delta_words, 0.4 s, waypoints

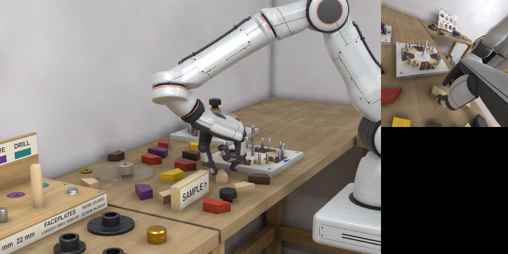R 83 461 1529, 5 97 23, 96 -11 25, 17, tips 21 39 177, 21 94 178, 9 61 106, -14 57 94, -30 55 85. Base. Camera 503, 0 22 97, 100 1 0

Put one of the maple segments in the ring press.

R down 18 near 3 tipaway 0 close 3t500500500i501495500m500501500r500500500l500500500
